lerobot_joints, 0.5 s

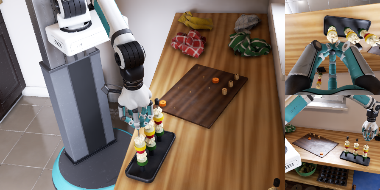R joints 12 45 74 0 61 -82, 697 -139 1052, 0 0 -100, 34 94 0, 10, tips 0 -12 146, 11 -4 146, 7 10 146, -8 11 146, -12 -4 146. Torso joints 780. Base. Camera 1431 -606 1797, -67 45 -59, 61 79 -8
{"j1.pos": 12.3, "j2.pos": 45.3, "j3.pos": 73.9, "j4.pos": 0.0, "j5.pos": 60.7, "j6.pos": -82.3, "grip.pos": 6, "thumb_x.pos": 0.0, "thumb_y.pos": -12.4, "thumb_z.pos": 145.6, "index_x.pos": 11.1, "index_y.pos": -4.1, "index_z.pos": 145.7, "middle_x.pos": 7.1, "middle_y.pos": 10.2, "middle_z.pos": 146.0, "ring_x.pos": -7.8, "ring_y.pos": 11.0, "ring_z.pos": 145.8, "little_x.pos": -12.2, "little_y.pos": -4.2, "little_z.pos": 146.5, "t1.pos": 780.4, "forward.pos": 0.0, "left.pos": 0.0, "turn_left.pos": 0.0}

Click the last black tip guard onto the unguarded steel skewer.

{"j1.pos": 12.5, "j2.pos": 45.5, "j3.pos": 74.0, "j4.pos": -0.3, "j5.pos": 60.5, "j6.pos": -82.4, "grip.pos": 0, "thumb_x.pos": 0.0, "thumb_y.pos": 3.1, "thumb_z.pos": 135.9, "index_x.pos": -9.0, "index_y.pos": 4.6, "index_z.pos": 131.7, "middle_x.pos": -6.6, "middle_y.pos": -8.7, "middle_z.pos": 130.4, "ring_x.pos": 4.5, "ring_y.pos": -8.2, "ring_z.pos": 131.2, "little_x.pos": 10.9, "little_y.pos": 3.7, "little_z.pos": 130.2, "t1.pos": 780.5, "forward.pos": -0.1, "left.pos": -0.2, "turn_left.pos": 0.0}
